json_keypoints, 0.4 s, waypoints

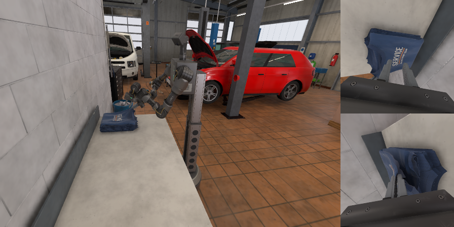R 528 -157 148, 82 26 -52, -52 -5 -85, 4. L 549 72 265, 42 -22 -88, 91 11 40, 30. Base. Camera 335 1474 805, -12 -91 -40, -99 11 4
{"right": {"points": [430.1, -188.5, 209.6, 534.3, -156.9, 157.8, 521.8, -158.1, 137.3]}, "left": {"points": [498.9, 98.4, 371.0, 571.5, 75.1, 275.0, 526.0, 69.8, 254.9]}, "base": [0.0, 0.0, 0.000]}

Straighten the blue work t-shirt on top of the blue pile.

{"right": {"points": [424.3, -190.7, 198.4, 528.9, -159.3, 146.9, 514.9, -160.8, 124.5]}, "left": {"points": [498.6, 98.6, 370.9, 571.2, 75.3, 274.9, 525.7, 70.1, 254.8]}, "base": [-0.1, 0.0, 0.000]}
